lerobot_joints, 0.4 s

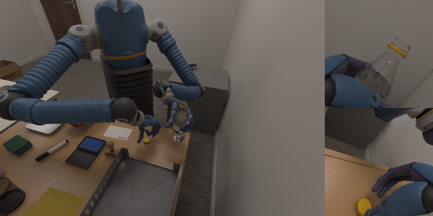R joints 78 45 -71 105 100 -73 -45, 681 -130 39, 1 -6 -100, -17 98 -6, 59, tips 15 4 143, 23 78 142, 6 78 142, -9 31 71. L joints 49 21 -52 119 -21 -79 138, 781 -30 157, 78 -58 -22, -60 -80 -3, 47, tips 14 0 144, 22 -66 141, 5 -57 142, -11 -69 138. Torso joints 237. Camera 1141 -300 609, -68 38 -63, 47 88 2
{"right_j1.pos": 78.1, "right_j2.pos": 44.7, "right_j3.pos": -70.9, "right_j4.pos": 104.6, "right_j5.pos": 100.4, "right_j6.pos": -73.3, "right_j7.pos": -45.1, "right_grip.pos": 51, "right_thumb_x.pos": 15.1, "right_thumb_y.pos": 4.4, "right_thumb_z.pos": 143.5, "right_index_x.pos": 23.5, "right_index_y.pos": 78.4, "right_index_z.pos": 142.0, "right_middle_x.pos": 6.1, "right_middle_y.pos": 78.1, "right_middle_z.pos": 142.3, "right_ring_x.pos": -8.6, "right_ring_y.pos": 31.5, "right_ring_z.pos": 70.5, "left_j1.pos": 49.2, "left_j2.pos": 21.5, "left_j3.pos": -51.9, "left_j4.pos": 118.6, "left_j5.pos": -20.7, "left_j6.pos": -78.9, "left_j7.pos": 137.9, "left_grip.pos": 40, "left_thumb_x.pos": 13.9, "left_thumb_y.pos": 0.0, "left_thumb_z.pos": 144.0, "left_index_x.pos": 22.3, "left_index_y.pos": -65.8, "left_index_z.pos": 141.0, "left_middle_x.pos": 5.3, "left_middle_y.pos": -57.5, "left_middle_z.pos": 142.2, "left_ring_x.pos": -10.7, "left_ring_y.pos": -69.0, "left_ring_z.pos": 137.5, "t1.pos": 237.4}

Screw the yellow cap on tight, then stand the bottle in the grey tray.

{"right_j1.pos": 76.5, "right_j2.pos": 44.7, "right_j3.pos": -71.2, "right_j4.pos": 104.3, "right_j5.pos": 99.2, "right_j6.pos": -72.3, "right_j7.pos": -45.9, "right_grip.pos": 45, "right_thumb_x.pos": 15.2, "right_thumb_y.pos": 6.9, "right_thumb_z.pos": 143.6, "right_index_x.pos": 23.5, "right_index_y.pos": 75.0, "right_index_z.pos": 142.0, "right_middle_x.pos": 6.1, "right_middle_y.pos": 74.1, "right_middle_z.pos": 142.2, "right_ring_x.pos": -8.6, "right_ring_y.pos": 31.5, "right_ring_z.pos": 70.5, "left_j1.pos": 49.4, "left_j2.pos": 21.4, "left_j3.pos": -51.9, "left_j4.pos": 118.6, "left_j5.pos": -20.5, "left_j6.pos": -79.2, "left_j7.pos": 137.6, "left_grip.pos": 26, "left_thumb_x.pos": 14.7, "left_thumb_y.pos": -8.3, "left_thumb_z.pos": 145.3, "left_index_x.pos": 22.2, "left_index_y.pos": -61.2, "left_index_z.pos": 140.6, "left_middle_x.pos": 5.3, "left_middle_y.pos": -54.9, "left_middle_z.pos": 141.4, "left_ring_x.pos": -10.6, "left_ring_y.pos": -66.7, "left_ring_z.pos": 137.1, "t1.pos": 237.6}
